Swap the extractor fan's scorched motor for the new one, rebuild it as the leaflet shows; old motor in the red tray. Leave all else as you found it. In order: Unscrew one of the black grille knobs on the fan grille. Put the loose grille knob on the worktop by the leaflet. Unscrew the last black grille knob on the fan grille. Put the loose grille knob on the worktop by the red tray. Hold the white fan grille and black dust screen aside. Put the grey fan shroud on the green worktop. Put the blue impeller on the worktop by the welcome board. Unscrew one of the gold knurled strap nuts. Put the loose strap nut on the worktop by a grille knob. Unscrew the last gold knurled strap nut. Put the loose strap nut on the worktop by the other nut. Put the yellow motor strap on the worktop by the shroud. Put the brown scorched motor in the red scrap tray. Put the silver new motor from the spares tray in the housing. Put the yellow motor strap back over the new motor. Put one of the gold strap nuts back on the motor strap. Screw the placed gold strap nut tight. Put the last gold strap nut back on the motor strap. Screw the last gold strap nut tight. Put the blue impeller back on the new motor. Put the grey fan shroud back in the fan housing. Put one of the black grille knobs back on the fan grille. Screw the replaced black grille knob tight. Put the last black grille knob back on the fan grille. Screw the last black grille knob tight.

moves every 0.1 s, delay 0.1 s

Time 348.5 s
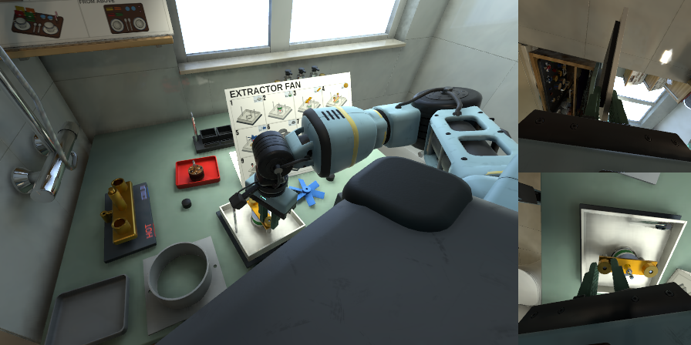C543 R507624336500600500424500565023e582555343 L397634207486501599500400500016e387559138 E461543

hold
hold
hold
R500499501500500500513
hold
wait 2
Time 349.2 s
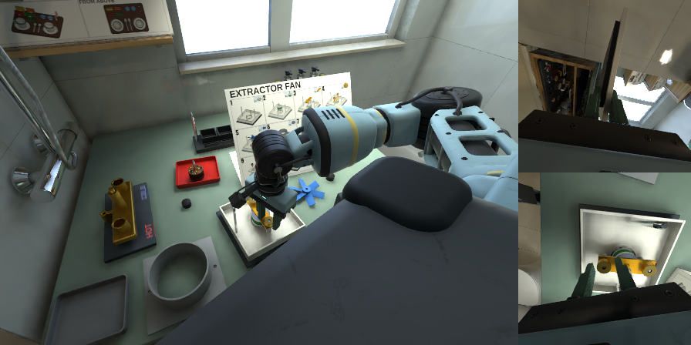C543 R506624337500600500424500565036e582555343 L397634207486501599500400501016e387559138 E461543

R500500499500497500500
R500500499500479500500e499495501
R500500500500459500500
R500500500500448500500
R501500500500446500500
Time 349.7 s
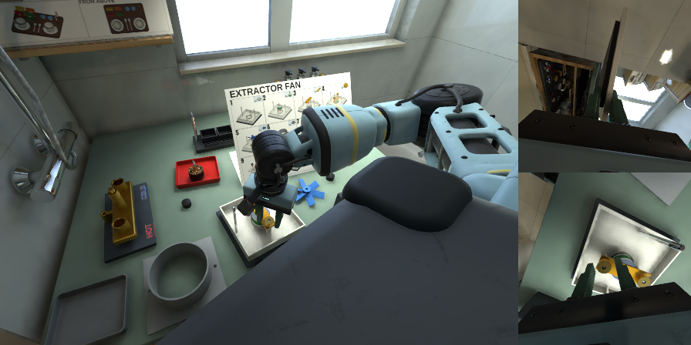C543 R506624337500600500405500530036e582554344 L397634207486501599500400501016e387559138 E461543

R500500500500445500500
R500500500500446500500e499495501
R500500500500446500500
R500499500500446501500
R500500500500446500500
